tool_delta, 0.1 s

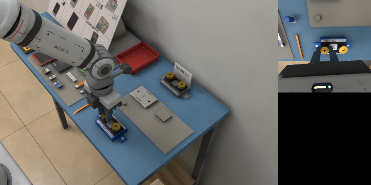R -103 750 550, 0 100 0, 69 0 -72, 25. Camera 792, 0 76 65, 100 0 0

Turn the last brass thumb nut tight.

R499500499500500498494
